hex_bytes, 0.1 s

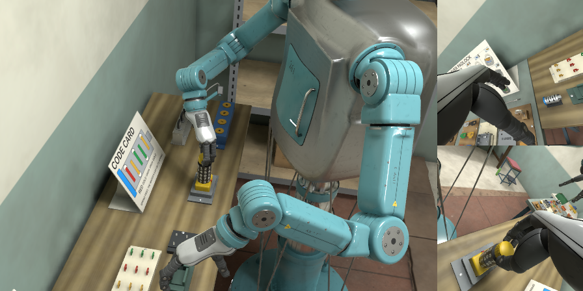R 6 903 1067, 0 100 1, 30 1 -95, 27, tips 16 24 124, 22 65 125, 4 66 125. L -6 803 584, 0 100 0, 97 0 24, 96, tips 15 12 123, 21 -106 124, 4 -106 125. Base. Camera 1833, 3 63 78, 100 -5 0

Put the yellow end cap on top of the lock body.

7F880180180C804A5FDEA800800800800800800800800800800800800800800800000800800800800800800800800800800800800
